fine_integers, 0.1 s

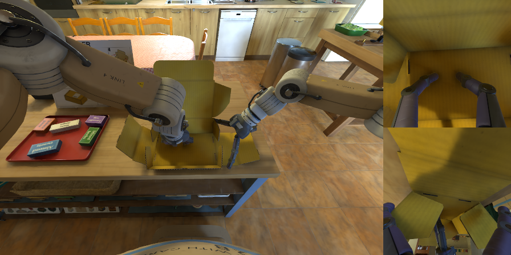R 426 -101 25, -10 59 -80, -98 -21 -4, 126, tips 0 -102 126, 0 102 129. L 434 52 19, 38 0 -92, 0 -100 0, 34, tips 0 25 146, 0 -26 147. Base. Head 0 48. Camera 101 -2 484, 67 0 -75, 0 -100 0
42615,-10055,2472,-20623,16413,6525,12610,0,-10155,12614,0,10159,12903,43440,5212,1923,-30792,39,-6090,3406,0,2500,14607,0,-2567,14671,0,0,0,-2,8388

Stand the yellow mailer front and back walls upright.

40863,-9611,1767,-20144,16048,6293,12610,0,-10113,12665,0,10205,12862,43320,5243,795,-30838,64,-5927,3187,0,2523,14705,0,-2265,14837,7,-7,1,-4,8382
